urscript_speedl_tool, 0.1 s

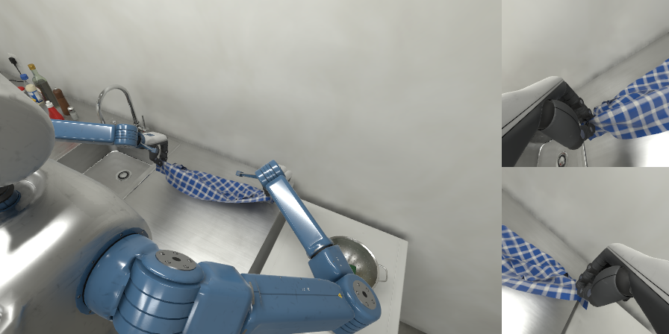R 108 932 756, 0 100 1, 32 -1 95, 0, tips 22 58 176, 33 69 177, 9 72 179, -14 61 80, -31 59 72. L -390 951 947, 1 100 2, -35 2 -94, 0, tips 23 -47 174, 32 -65 176, 10 -64 175, -14 -61 79, -31 -59 72. Camera 1149, 2 72 69, 100 -3 0

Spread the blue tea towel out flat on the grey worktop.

speedl(in_tool([0.000, 0.000, 0.000, 0.00, 0.00, 0.00]), a=5) # right
rq_move(254) # right
set_thumb([0.000, 0.000, 0.000]) # right
set_index([0.000, 0.000, 0.000]) # right
set_middle([0.000, 0.000, 0.000]) # right
set_ring([0.000, 0.000, 0.000]) # right
set_little([0.000, 0.000, 0.000]) # right
speedl(in_tool([0.004, -0.017, -0.037, -0.03, 0.00, 0.07]), a=5) # left
rq_move(255) # left
set_thumb([0.000, 0.000, 0.000]) # left
set_index([0.000, 0.000, 0.000]) # left
set_middle([0.000, 0.000, 0.000]) # left
set_ring([0.000, 0.000, 0.000]) # left
set_little([0.000, 0.000, 0.000]) # left
